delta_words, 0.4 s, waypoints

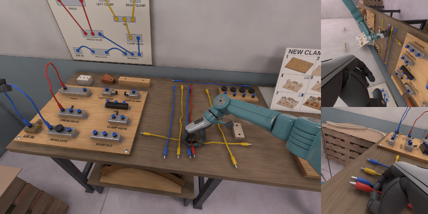R 134 586 329, -6 87 -49, -99 -1 11, 0, tips 17 40 106, 19 56 106, 6 46 67. L -412 248 309, -1 64 77, -100 0 -2, 10, tips 18 -29 106, 18 -65 108, 6 -43 74. Base. Head -13 46. Camera 584, 0 72 70, 100 0 0

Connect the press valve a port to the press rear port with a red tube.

R right 2 up 3 tipaway 0t505523484i504481487m500500497 L away 1t500500500i500500500m500500500 B500500500
